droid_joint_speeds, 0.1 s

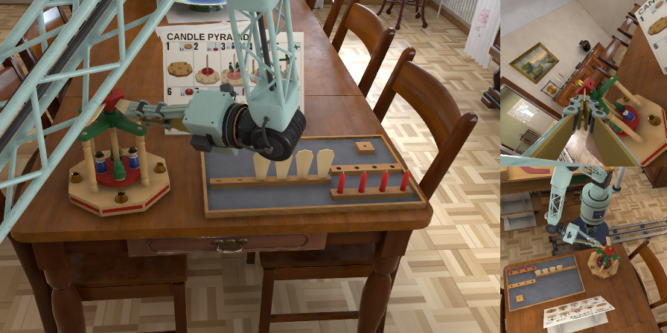R joints 51 44 120 71 86 73, 630 -227 1008, 54 83 -16, 38 -41 -83, 1. Torso joints 34. Base. Camera -358 -345 1544, 82 -11 -57, -11 -99 4

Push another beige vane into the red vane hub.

[0.08, -0.15, 0.65, 0.64, -0.25, -0.44, 1.00, 0.000, 0.000, 0.000, 0.00]
